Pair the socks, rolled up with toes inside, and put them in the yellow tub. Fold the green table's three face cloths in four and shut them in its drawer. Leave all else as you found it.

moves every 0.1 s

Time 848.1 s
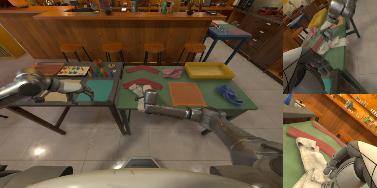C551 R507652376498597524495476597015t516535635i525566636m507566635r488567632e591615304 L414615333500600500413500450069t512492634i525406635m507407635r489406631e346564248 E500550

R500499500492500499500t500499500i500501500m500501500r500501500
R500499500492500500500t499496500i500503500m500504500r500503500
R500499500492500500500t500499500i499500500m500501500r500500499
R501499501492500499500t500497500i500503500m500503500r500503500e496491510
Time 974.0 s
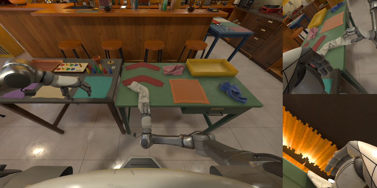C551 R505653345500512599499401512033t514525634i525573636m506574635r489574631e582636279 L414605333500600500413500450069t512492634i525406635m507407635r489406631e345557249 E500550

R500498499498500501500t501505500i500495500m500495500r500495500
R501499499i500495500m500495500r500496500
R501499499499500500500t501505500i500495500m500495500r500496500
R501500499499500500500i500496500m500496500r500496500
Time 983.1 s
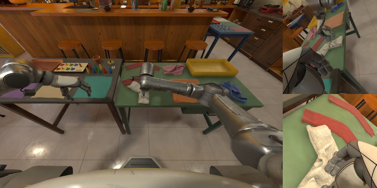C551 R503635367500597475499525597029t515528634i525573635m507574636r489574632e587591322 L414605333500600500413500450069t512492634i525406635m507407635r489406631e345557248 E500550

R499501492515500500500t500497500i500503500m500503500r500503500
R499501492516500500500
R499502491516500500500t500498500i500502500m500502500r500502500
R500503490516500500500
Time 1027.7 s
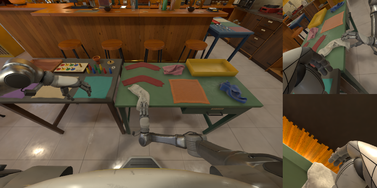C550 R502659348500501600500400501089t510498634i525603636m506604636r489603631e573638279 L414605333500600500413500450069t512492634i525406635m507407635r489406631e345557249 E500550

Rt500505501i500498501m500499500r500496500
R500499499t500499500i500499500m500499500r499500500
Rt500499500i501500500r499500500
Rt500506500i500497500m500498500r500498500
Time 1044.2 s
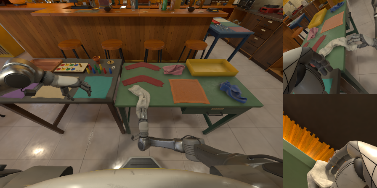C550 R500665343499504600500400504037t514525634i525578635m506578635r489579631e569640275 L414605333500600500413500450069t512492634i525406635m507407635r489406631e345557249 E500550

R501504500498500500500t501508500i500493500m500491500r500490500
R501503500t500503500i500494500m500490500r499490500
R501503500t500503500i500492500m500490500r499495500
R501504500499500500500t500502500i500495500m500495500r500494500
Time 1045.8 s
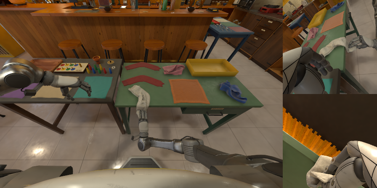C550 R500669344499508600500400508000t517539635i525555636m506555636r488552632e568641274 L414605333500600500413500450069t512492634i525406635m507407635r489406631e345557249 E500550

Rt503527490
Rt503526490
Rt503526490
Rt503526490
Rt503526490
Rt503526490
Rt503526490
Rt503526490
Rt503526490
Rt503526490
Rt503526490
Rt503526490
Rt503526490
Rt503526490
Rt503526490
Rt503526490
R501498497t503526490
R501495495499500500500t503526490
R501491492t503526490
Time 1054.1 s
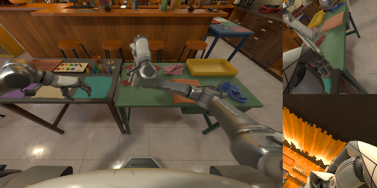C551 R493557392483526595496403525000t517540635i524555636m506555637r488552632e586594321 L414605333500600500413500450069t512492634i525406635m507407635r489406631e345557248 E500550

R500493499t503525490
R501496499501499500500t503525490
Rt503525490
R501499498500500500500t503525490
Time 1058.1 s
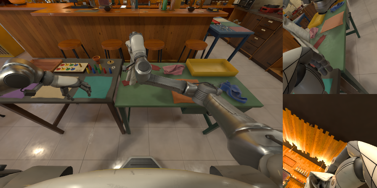C551 R485556398481526595495403525000t517540635i524555636m506555637r488552632e579591325 L414605333500600500413500450069t512492634i525406635m507407635r489406631e345557248 E500550

R486502514500498500500t503525490
R488502511500498500500t503525490
R492502509500498500500t503525490
R495502506500498500500t503525490
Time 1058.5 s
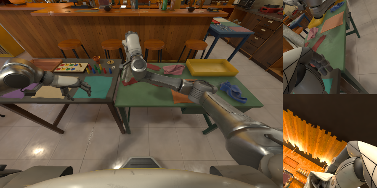C551 R480557404479526594494403525000t517540635i524555636m506555637r488552632e575590326 L414605333500600500413500450069t512492634i525406635m507407635r489406631e345557248 E500550

R498503503500498500500t503525490
R501505500t503525490
R505508498500499501500t503525490
R509511495t503525490
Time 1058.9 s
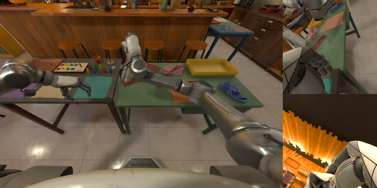C551 R479560405477526594494403525000t517540635i524555636m506555637r488552632e575591326 L414605333500600500413500450069t512492634i525406635m507407635r489406631e345557248 E500550

R513514494t503525490
R516517494t503525490e514507493
R516517495t503525490
R515516496t503525490
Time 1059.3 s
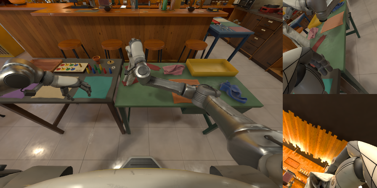C551 R485567403476526594494403525000t517540635i524555636m506555637r488552632e581594322 L414605333500600500413500450069t512492634i525406635m507407635r489406631e345557248 E500550

R514515498t503525490
R514514500t503525490
R514514500t503525490
R514514500t503525490
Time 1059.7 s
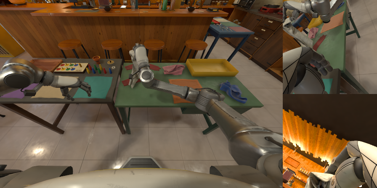C551 R490573403476526594494403525000t517540635i524555636m506555637r488552632e585597319 L414605333500600500413500450069t512492634i525406635m507407635r489406631e345557248 E500550

R514514500t503525490e511502495
R514514500t503525490
R514514500t503525490
R513514500t503525490
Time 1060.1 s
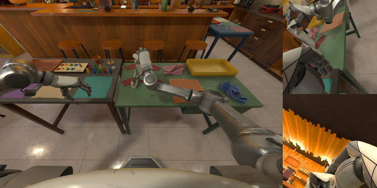C551 R496579403476526594494403525000t517540635i524555636m506555637r488552632e590599317 L414605333500600500413500450069t512492634i525406635m507407635r489406631e345557248 E500550

R512514499t503525490
R512513498t503525490
R512514497t503525490
R512514495t503525490
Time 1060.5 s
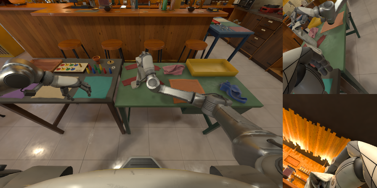C551 R500586403476526594494403525000t517540635i524555636m506555637r488552632e594601314 L414605333500600500413500450069t512492634i525406635m507407635r489406631e345557248 E500550

R511514493t503525490e509502494
R510514491t503525490
R510513489t503525490
R510513488t503525490
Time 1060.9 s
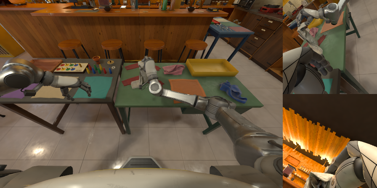C551 R504592400476526594494403525000t517540635i524555636m506555637r488552632e597603310 L414605333500600500413500450069t512492634i525406635m507407635r489406631e345557248 E500550

R509512488t503525490
R507510490t503525490
R506507492t503525490
R504505494t503525490
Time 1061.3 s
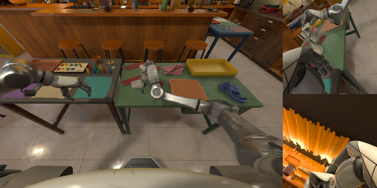C551 R507596396476526594494403525000t517540635i524555636m506555637r488552632e600605307 L414605333500600500413500450069t512492634i525406635m507407635r489406631e345557248 E500550

R502502496t503525490
Rt503525490
Rt503525490
R501499499t503525490
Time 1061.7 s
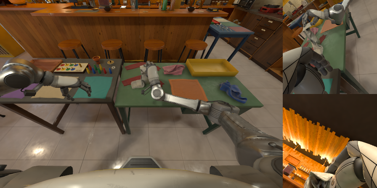C551 R507597395476526594494403525000t517540635i524555636m506555637r488552632e601606306 L414605333500600500413500450069t512492634i525406635m507407635r489406631e345557248 E500550

Rt503525490
Rt503525490
Rt503525490
Rt503525490
Rt503525490
Rt503525490
Rt503525490
R502499497t503525490
R504499495t503525490
R506499493500499500500t503525490
R508499491500498500500t503525490
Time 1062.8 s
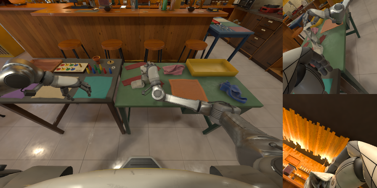C551 R508597394476526594494403525000t517540635i524555636m506555637r488552632e602606305 L414605333500600500413500450069t512492634i525406635m507407635r489406631e345557248 E500550

R510500488500498500500t503525490
R511501486500498500500t503525490e514496494
R511501486500498500500t503525490
R510502486500498500500t503525490
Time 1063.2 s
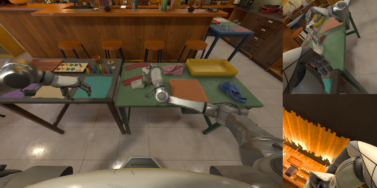C551 R512598389473526593493403525000t517540635i524555636m506555637r488552632e608604302 L414605333500600500413500450069t512492634i525406635m507407635r489406631e345557248 E500550

R510503486500498500500t503525490
R510503487501498500500t503525490
R509502487501498500500t503525490
R509503488500498500500t503525490
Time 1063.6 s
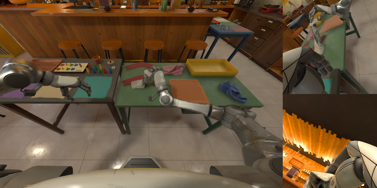C551 R515599384471526592492403524000t517540635i524555636m506555637r488552632e613604299 L414605333500600500413500450069t512492634i525406635m507407635r489406631e345557248 E500550

R508505488t503525490
R508506488500499500500t503525490
R507507488500499500500t503525490
R507509489500499500500t503525490e507498494
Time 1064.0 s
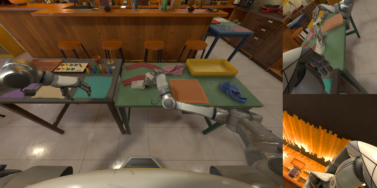C551 R518602379469526591491404525000t517540635i524555636m506555637r488552632e617604295 L414605333500600500413500450069t512492634i525406635m507407635r489406631e345557248 E500550

R507510489t503525490
R507511490500499500500t503525490
R506513489t503525490
R506514490500499500500t503525490
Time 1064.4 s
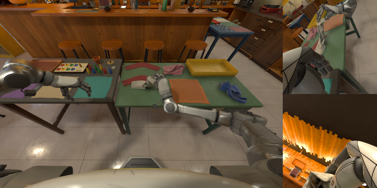C551 R521607375468526591491404525000t517540635i524555636m506555637r488552632e619605292 L414605333500600500413500450069t512492634i525406635m507407635r489406631e345557248 E500550

R505514491t503525490
R505512493500499500500t503525490
R504509494t503525490
R503507495t503525490
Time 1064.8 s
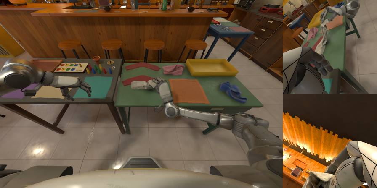C551 R522612372467526591491404525000t517540635i524555636m506555637r488552632e620606289 L414605333500600500413500450069t512492634i525406635m507407635r489406631e345557249 E500550

Rt503525490
R501501498t503525490
Rt503525490
Rt503525490
Rt503525490
Rt503525490
Rt503525490
Rt503525490
Rt503525490
R501500499t503525490
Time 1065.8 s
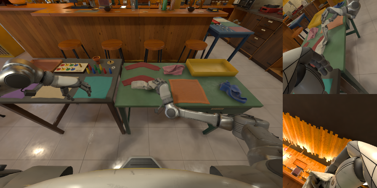C551 R522613372467526591491404525000t517540635i524555636m506555637r488552632e620607288 L414605333500600500413500450069t512492634i525406635m507407635r489406631e345557249 E500550

R502502498500499500500t503525490
R503504497t503525490
R505507496500498500500t503525490
R506509494499498500500t503525490
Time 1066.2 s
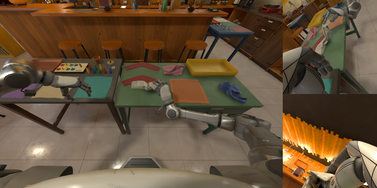C551 R524616371465527590490404525000t517540635i524555636m506555637r488552632e621606288 L414605333500600500413500450069t512492634i525406635m507407635r489406631e345557249 E500550

R507512493499498500500t503525490
R508513493499497500500t503525490e506495498
R509513493499497500500t503525490e507494498
R509513492499497499500t503525490e506495497
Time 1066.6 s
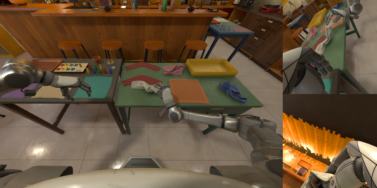C551 R526621368462528588489404526000t517540635i524555636m506555637r488552632e624604286 L414605333500600500413500450069t512492634i525406635m507407635r489406631e345557249 E500550

R507513491499497499500t503525490e505498496
R507513491499497500500t503525490e505498496
R508513491498497500500t503525490e504498496
R508513492t503525490e504497496
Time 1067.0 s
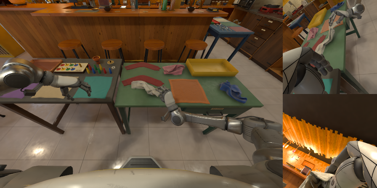C551 R529627365459530586487405527000t517540635i524555636m506555637r488552632e626603284 L414605333500600500413500450069t512492634i525406635m507407635r489406631e345557249 E500550

R507513491499498499500t503525490
R507513491t503525490
R507513490499499499500t503525490
R507513490t503525490
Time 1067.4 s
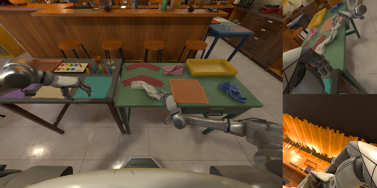C551 R532633361458532585486405528000t517540635i524555636m506555637r488552632e628603282 L414605333500600500413500450069t512492634i525406635m507407635r489406631e345557249 E500550

R507512490499500500500t503525490
R507512490499500500500t503525490
R506512489t503525490
R506512489499500499500t503525490
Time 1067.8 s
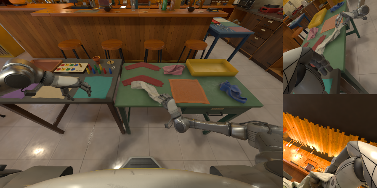C551 R534639357458532585486405529000t517540635i524555636m506555637r488552632e629604279 L414605333500600500413500450069t512492634i525406635m507407635r489406631e345557249 E500550

R505510490t503525490
R505508492t503525490
R503506494499500500500t503525490
R502504496t503525490
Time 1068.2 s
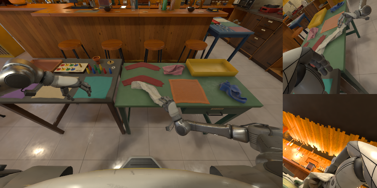C551 R536642354458534584485406530000t517540635i524555636m506555637r488552632e629605277 L414605333500600500413500450069t512492634i525406635m507407635r489406631e345557249 E500550

Rt503525490
Rt503525490
R501499499t503525490
Rt503525490
Rt503525490
Rt503525490
Rt503525490
Rt503525490
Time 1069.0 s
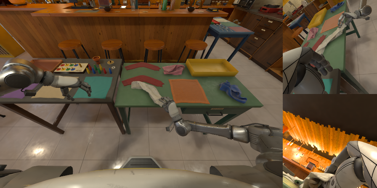C551 R536642354458534584485406531000t517540635i524555636m506555637r488552632e629605276 L414605333500600500413500450069t512492634i525406635m507407635r489406631e345557249 E500550

R500499499499500499500t503525490
R500498499497500498500t503525490
R500497499494499497500t503525490
R501497500491498495500t503525490
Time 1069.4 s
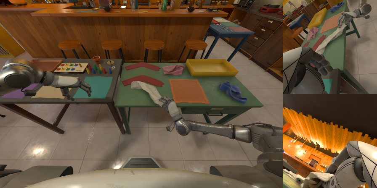C551 R536642354459541581481409536000t517540635i524555636m506555637r488552632e631603276 L414605333500600500413500450069t512492634i525406635m507407635r489406631e345557249 E500550

R501497501488498494500t503525490
R501496501486498493500t503525490
R500495500485498492500t503525490e511479505
R500495500485497491500t503525490
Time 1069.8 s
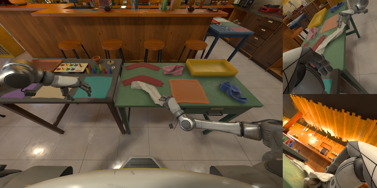C550 R536642354462560570471420553000t517540635i524555636m506555637r488552632e635596277 L414605333500600500413500450069t512492634i525406635m507407635r489406631e345557249 E500550

R500496501484498491500t503525490
R499496501485498492500t503525490
R499495501485499492500t503525490
R498495502485500491500t503525490
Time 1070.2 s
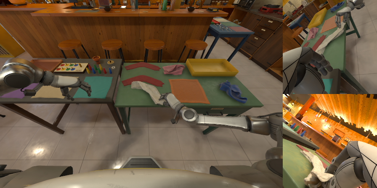C551 R536641354469578554461438568000t517540635i524555636m506555637r488552632e638588281 L414605333500600500413500450069t512492634i525406635m507407635r489406631e345557249 E500550

R498495504485500491500t503525490
R497496504485500491500t503525490
R498497504484500491500t503525490e492466531
R498497505484501491500t503525490e489462534
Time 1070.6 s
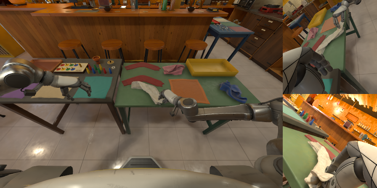C551 R535640356479592535454460579000t517540635i524555636m506555637r488552632e636576291 L414605333500600500413500450069t512492634i525406635m507407635r489406631e345557249 E500550

R498497505484501491500t503525490
R497497504485500490500t503525490
R497497504485500490500t503525490
R497498505484500491500t503525490
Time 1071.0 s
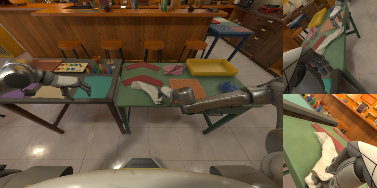C551 R534640357492599514450484585000t517540635i524555636m506555637r488552632e630561303 L414605333500600500413500450069t512492634i525406635m507407635r489406631e345557249 E500550

R497499505484500491500t503525490
R498499505484500491500t503525490
R497499505484500490500t503525490
R497499505485501490500t503525490e464461528
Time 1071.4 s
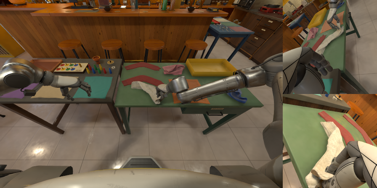C551 R533641358505599491450510586000t517540635i524555636m506555637r488552632e620547314 L414605333500600500413500450069t512492634i525406635m507407635r489406631e345557248 E500550

R497499505485501491500t503525490
R497500505485500491500t503525490
R497501505484500491500t503525490
R497502505484500490500t503525490
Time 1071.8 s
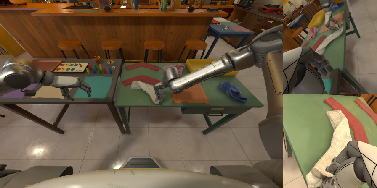C551 R533641360517594470453535581000t517540635i524555636m506554636r488552632e604533324 L414605333500600500413500450069t512492634i525406635m507407635r489406631e345557248 E500550

R497502505485500490500t503525490
R498503505485500490500t503525490
R498503505485501491500t503525490
R497504504485501491500t503525490
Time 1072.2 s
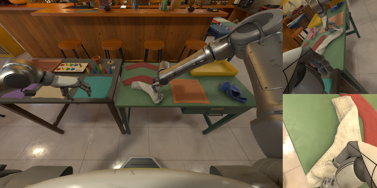C551 R532642362529582450459557571000t517540635i524555636m506554636r488552632e588528330 L414605333500600500413500450069t512492634i525406635m507407635r489406631e345557248 E500550

R497504504485500491500t503525490
R497505504484500491500t503525490
R498505503486500492500t503525490
R498504502488500493500t503525490
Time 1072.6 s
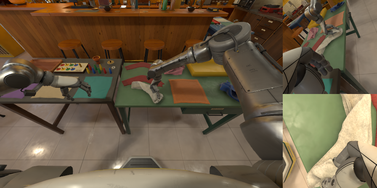C551 R531644363537566435467575557000t517540635i524554636m506554636r488552632e576536334 L414605333500600500413500450069t512492634i525406635m507407635r489406631e345557248 E500550

R499503502491499494500t503525490e474518506
R499503501493500495500t503525490
R500501500496500497500t503525490
R501500499t503525490
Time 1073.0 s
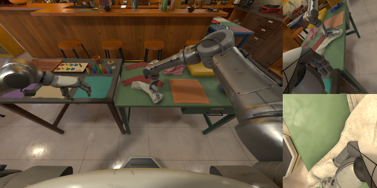C551 R531644363541557429471582550000t517540635i524554636m506554636r488552632e569542336 L414605333500600500413500450069t512492634i525406635m507407635r489406631e345557248 E500550

Rt503525490
Rt503525490
Rt503525490
Rt503525490
Rt503525490
R500499500t503525490
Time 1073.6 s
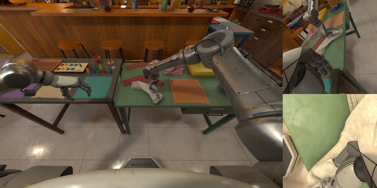C551 R531644363541557429471582550000t517540635i524554636m506554636r488552632e568542336 L414605333500600500413500450069t512492634i525406635m507407635r489406631e345557248 E500550

R500499502t503525490
R499499503499500500500t503525490
R498499504498500499500t503525490
R497499505498500499500t503525490
